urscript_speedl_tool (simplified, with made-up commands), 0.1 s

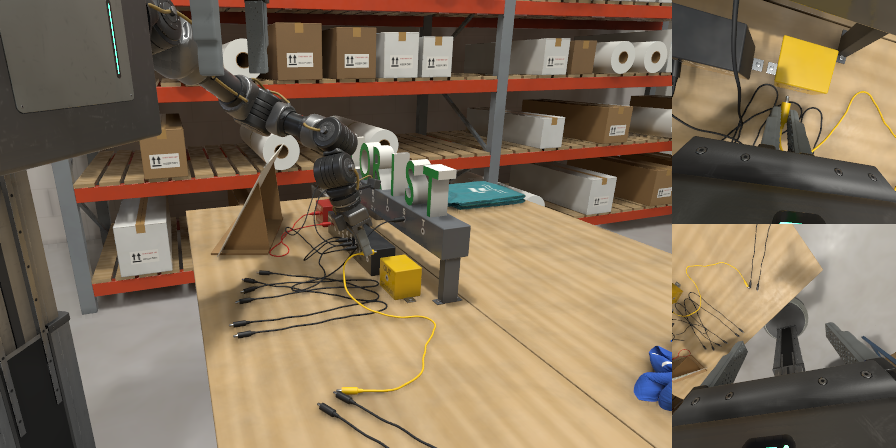R -100 -4 511, 0 100 0, -20 0 -98, 110. L 66 417 1054, 34 93 11, 33 -1 -95, 11. Base. Camera 530, 0 32 95, 100 1 0

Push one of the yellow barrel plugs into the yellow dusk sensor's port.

right: speedl(in_tool([0.000, 0.000, 0.000, 0.00, 0.00, 0.00]), a=5)
right: rq_move(0)
left: speedl(in_tool([0.000, 0.000, 0.000, 0.00, 0.00, 0.00]), a=5)
left: rq_move(255)
set_base([0.000, 0.000, 0.00])
